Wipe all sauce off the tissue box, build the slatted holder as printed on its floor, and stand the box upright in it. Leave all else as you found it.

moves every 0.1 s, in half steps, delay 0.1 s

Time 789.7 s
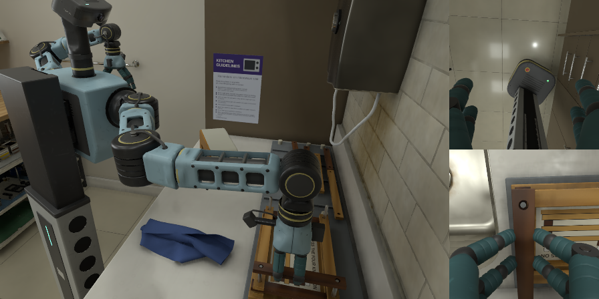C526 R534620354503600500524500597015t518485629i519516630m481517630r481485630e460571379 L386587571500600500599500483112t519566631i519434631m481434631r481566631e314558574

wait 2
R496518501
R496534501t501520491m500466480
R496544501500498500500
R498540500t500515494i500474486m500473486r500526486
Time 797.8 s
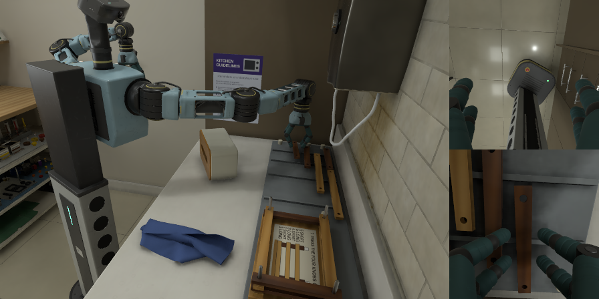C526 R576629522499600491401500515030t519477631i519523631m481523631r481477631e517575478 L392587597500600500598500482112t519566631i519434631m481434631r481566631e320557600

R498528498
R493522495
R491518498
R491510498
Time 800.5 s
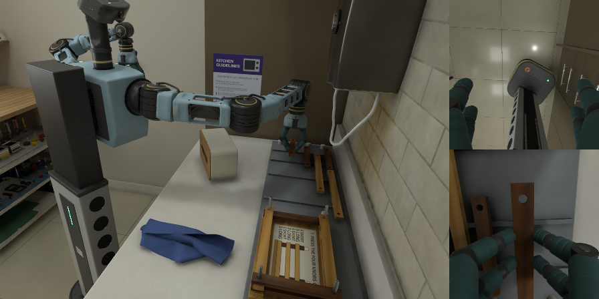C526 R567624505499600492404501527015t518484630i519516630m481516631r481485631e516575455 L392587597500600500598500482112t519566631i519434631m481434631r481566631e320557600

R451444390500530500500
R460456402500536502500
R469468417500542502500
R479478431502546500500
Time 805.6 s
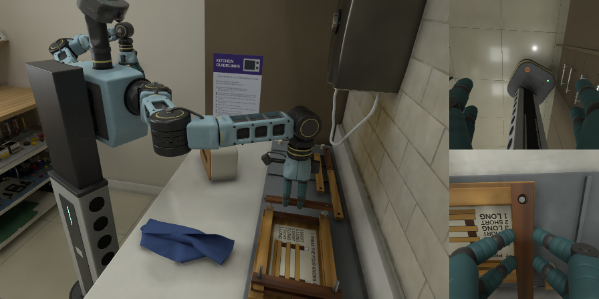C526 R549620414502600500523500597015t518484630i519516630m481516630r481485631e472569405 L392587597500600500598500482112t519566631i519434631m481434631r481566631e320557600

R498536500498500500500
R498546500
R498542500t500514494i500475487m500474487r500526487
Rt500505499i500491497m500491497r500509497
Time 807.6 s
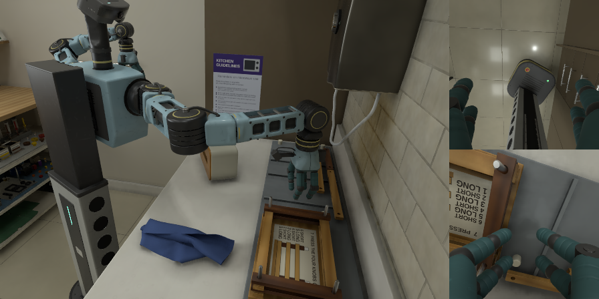C526 R557619425501600499488501599027t518478631i519522631m481521631r481478631e481569409 L392587597500600500598500482112t519566631i519434631m481434631r481566631e320557600

R535498558500450500500
R535498556500450500500
R535498556500450500500
R537498555500452500500
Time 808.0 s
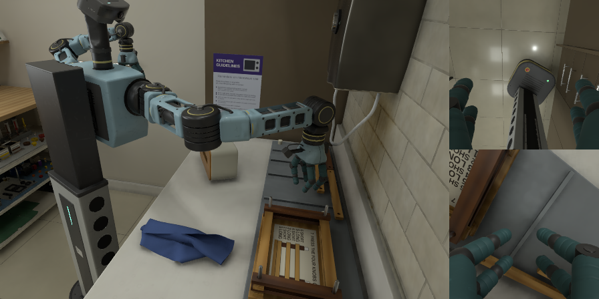C526 R563619435501600500461501592027t518478631i519522631m481522631r481478631e489569414 L392587597500600500598500482112t519566631i519434631m481434631r481566631e320557600

R537498557500452500500
R537498557500452500500
R535500558500450500500t500499500r500499500
R535500558500450498500
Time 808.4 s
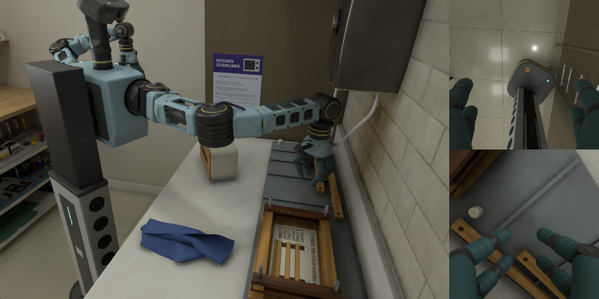C526 R569619444500600500438500578027t518478631i519522631m481522631r481478631e497570421 L392587597500600500598500482112t519566631i519434631m481434631r481566631e320557600

R535498556500450498500
R535498556500450500500
R535498556500450500500
R535498558500450500500
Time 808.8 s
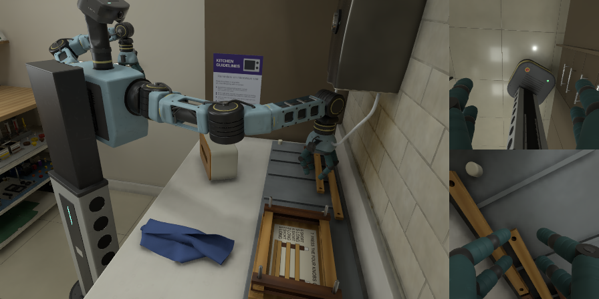C526 R576619453500600500418500558028t518477631i519522631m481522631r481477631e503571428 L392587597500600500598500482112t519566631i519434631m481434631r481566631e320557600

R535500556500452500500
R531502548500456498500
R523508540500462498500
R516522527500474498500
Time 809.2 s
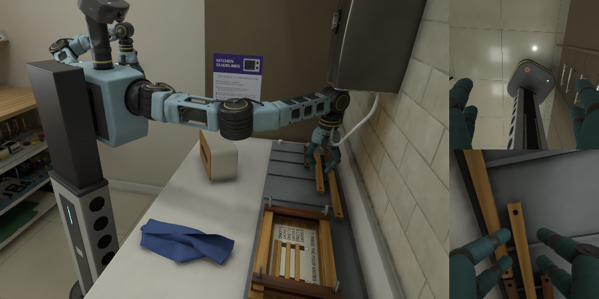C526 R582620462499600500406499534028t518477631i519522631m481522631r481477631e510572437 L392587597500600500598500482112t519566631i519434631m481434631r481566631e320557600

R510532518
R504528509
R501516504
hold
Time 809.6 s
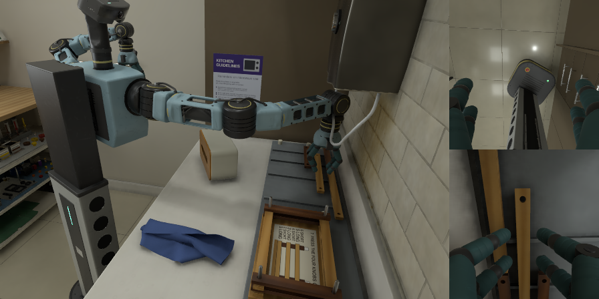C526 R584624466500600499403500523028t518477631i519522631m481522631r481477631e512573442 L392587597500600500598500482112t519566631i519434631m481434631r481566631e320557600

hold
hold
R503508524i500501500m500501500
R508516547502500500500t500499500i500502500r500499500
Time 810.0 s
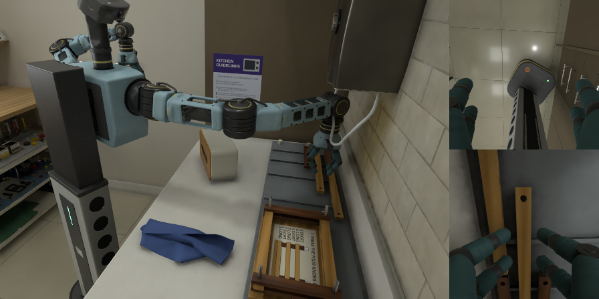C526 R584625466500600499403500523028t518477631i519522631m481522631r481477631e512573442 L392587597500600500598500482112t519566631i519434631m481434631r481566631e320557600

R513524567
R513526571i500501500
R510528555
R504530536
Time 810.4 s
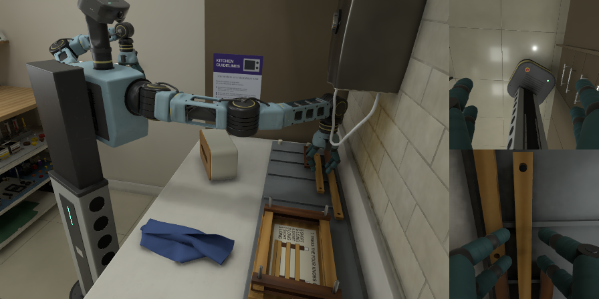C526 R587629476500600500403500523031t518477631i519524631m481523631r481477631e514575448 L392587597500600500598500482112t519566631i519434631m481434631r481566631e320557600

R498528517
R493526508
R491520504
R488516503
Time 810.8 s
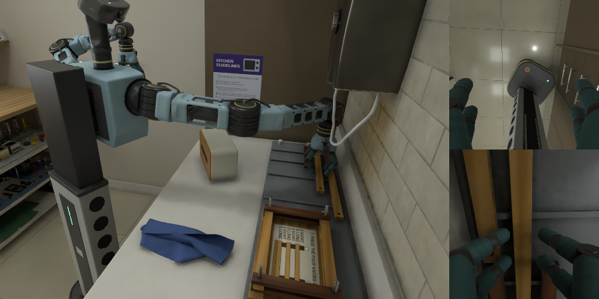C526 R587633479500600500403500523031t518476631i519524631m481523631r481477631e515576452 L392587597500600500598500482112t519566631i519434631m481434631r481566631e320557600

R490510502
hold
R494500499
Rt500505500i500495500m500496500r500505500
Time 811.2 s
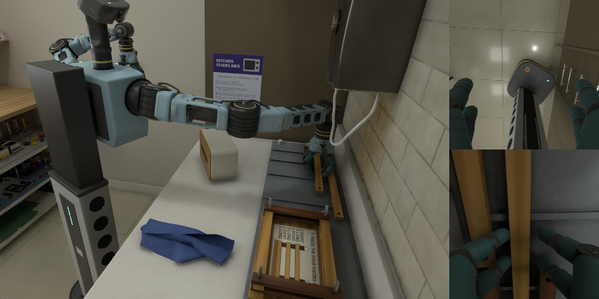C526 R586635480500600500403500523031t518476631i519524631m481523631r481476631e515577450 L392587597500600500598500482112t519566631i519434631m481434631r481566631e320557600

R496498499
Rt500505500i500495500m500496500r500505500
Rt500504500i500495500m500496500r500505500
Rt500501500i500498500m500499500r500502500
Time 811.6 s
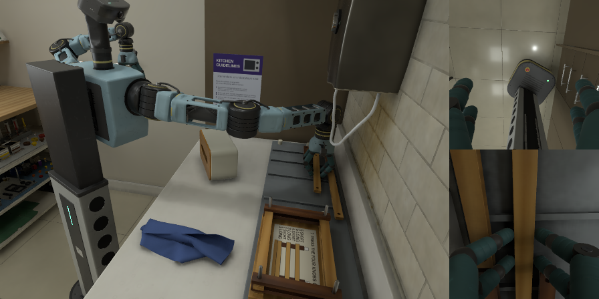C526 R586635480500600500403500523021t518482631i519519631m481519631r481481631e515577450 L392587597500600500598500482112t519566631i519434631m481434631r481566631e320557600

Rt500509496i500485494m500486495r500515494
Rt500518491i500473486m500474487r500527486
Rt500520490i500469483m500470484r500530483
hold
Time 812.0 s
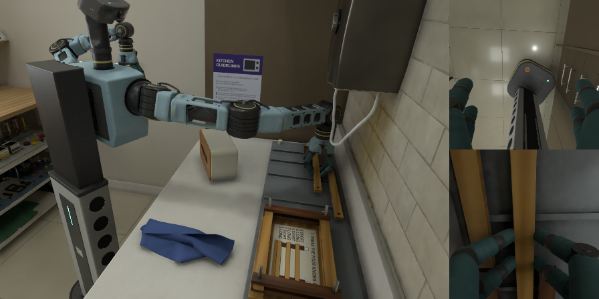C526 R586635480500600500403500523016t518485630i519517631m481517630r481484630e515577450 L392587597500600500598500482112t519566631i519434631m481434631r481566631e320557600

Rt500520491i500467481m500468482r500531482
Rt500521490i500466480m500467481r500532481
Ri500466479
hold
Ri500466480
hold
R494494489
R489486468
R470474447
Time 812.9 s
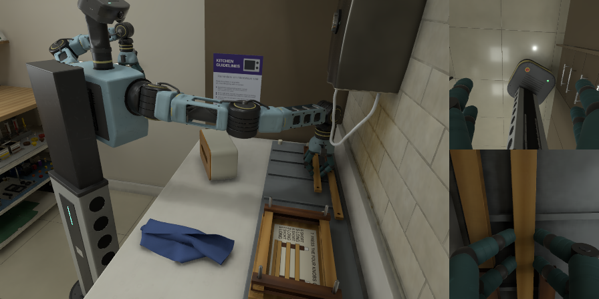C526 R586635479500600500403500523015t518485630i519516630m481516630r481485630e515577450 L392587597500600500598500482112t519566631i519434631m481434631r481566631e320557600

R443464435
R417456430500498500500
R402452427
R398452420e423470390
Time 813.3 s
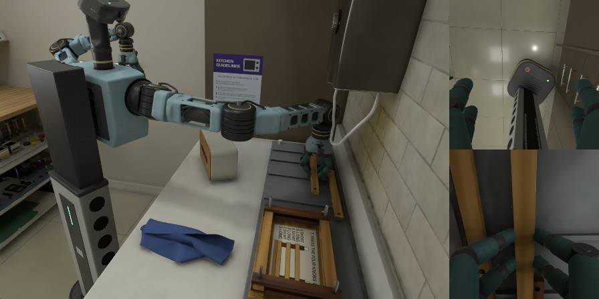C526 R579631470501600500403501523015t518485629i519516630m481516630r481485630e509573437 L392587597500600500598500482112t519566631i519434631m481434631r481566631e320557600

R405456410e415474402
R413460400e413484413
R419464393
R424466388
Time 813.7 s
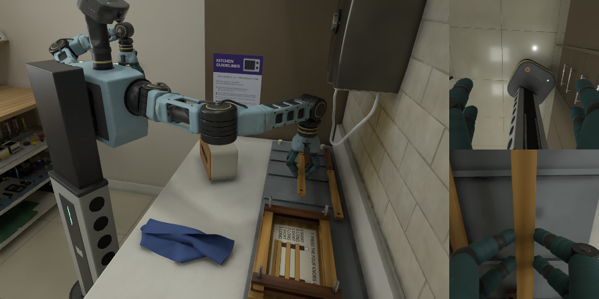C526 R564624457501600500402501522015t518485629i519516630m481516630r481485630e496569420 L392587597500600499598500482112t519566631i519434631m481434631r481566631e320557600

R428466385
R430466384
R430464384e411492456
R429466382e410494462
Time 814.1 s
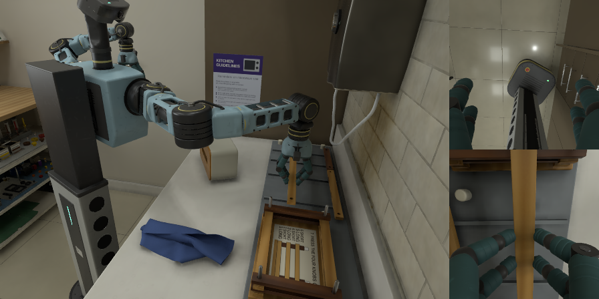C526 R553619439501600500402501522015t518485629i519516630m481516630r481485630e481566410 L392587597500600500598500482112t519566631i519434631m481434631r481566631e320557600

R429468382500498502500e415498469
R431474380e417496475
R435480379e426498481
R442490376e431500486
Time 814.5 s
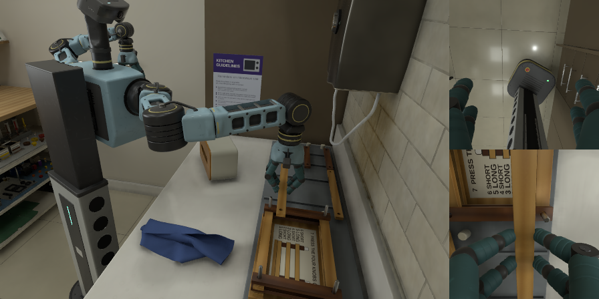C526 R542614420500600501402500521015t518485629i519516630m481516630r481485630e467565404 L392587597500600500598500482112t519566631i519434631m481434631r481566631e320557600

R447500372e443504490
R452508375
R458514382
R463514397
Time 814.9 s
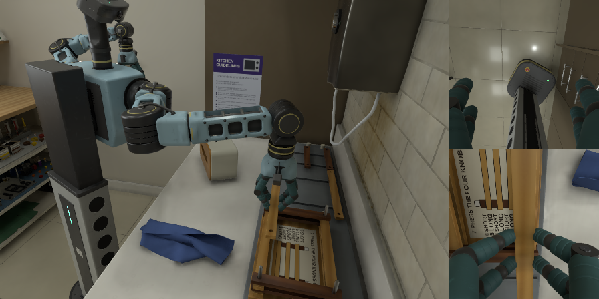C526 R533613400500600501402500521015t518485629i519516630m481516630r481485630e457566402 L392587597500600500598500482112t519566631i519434631m481434631r481566631e320557600

R470514419
R478510445t500520491m500467480r500531482
hold
R493502487
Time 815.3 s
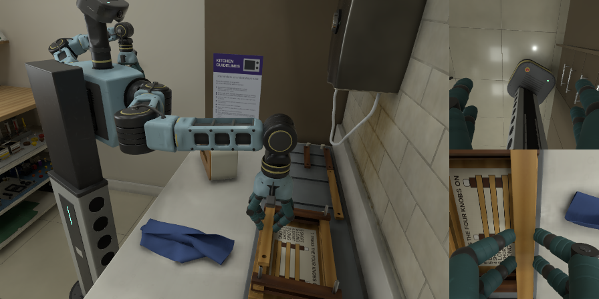C526 R528615385500600501402500521015t518485630i519516630m481516630r481485630e454566402 L392587597500600500598500482112t519566631i519434631m481434631r481566631e320557600

hold
hold
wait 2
R497500503
R497502505
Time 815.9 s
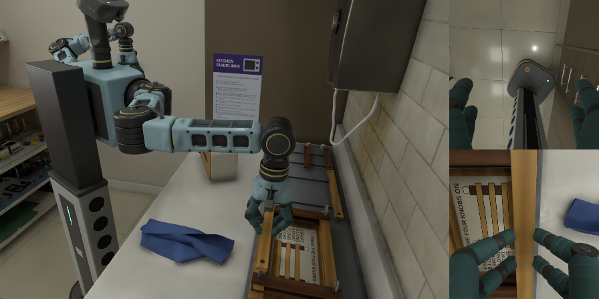C526 R528616384500600500402500521015t518485630i519516630m481516630r481485630e454566402 L392587597500600500598500482112t519566631i519434631m481434631r481566631e320557600

R497506505500502498500
R497510503
R498510502
R498510502
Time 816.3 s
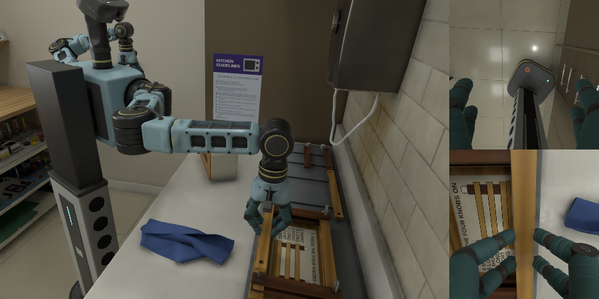C526 R527617384500600500402500522015t518485630i519516630m481516630r481485630e453566402 L392587597500600500598500482112t519566631i519434631m481434631r481566631e320557600

R498512502
R498512500
hold
hold
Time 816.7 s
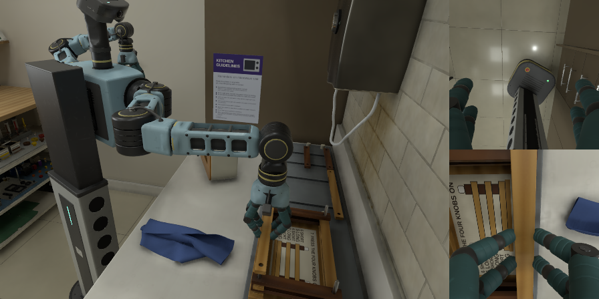C526 R527619384501600500402500522015t518485630i519516630m481516630r481485630e453567402 L392587597500600500598500482112t519566631i519434631m481434631r481566631e320557600

hold
hold
R498510502e504510499
R498522502502500502500e500518500
R498530502
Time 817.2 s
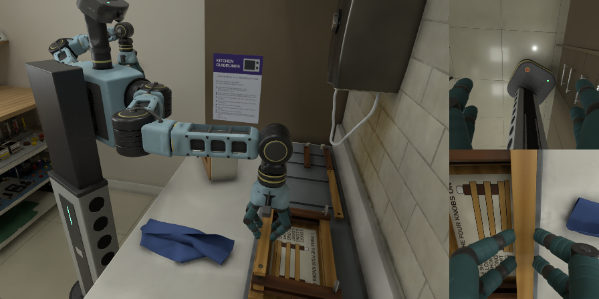C526 R527620384501600500402500522015t518485630i519516630m481516630r481485630e453567401 L392587597500600500598500482112t519566631i519434631m481434631r481566631e320557600

R498528500t500515494i500473486m500474487r500525488
R498520500t500505499i500490497m500491497r500509497
Rt500499500i500501500m500501500r500499500
Rt500497500i500503500m500503500r500497500
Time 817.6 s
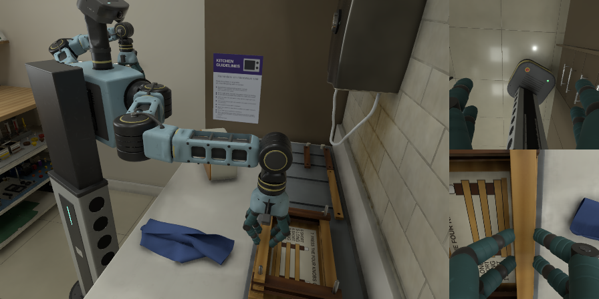C526 R527625384500600501402499522017t518484630i519517631m481517630r481484630e453570401 L392587597500600500598500482112t519566631i519434631m481434631r481566631e320557600

R498500500
hold
R498498502
R502486518t500499500i500501500m500501500r500499500
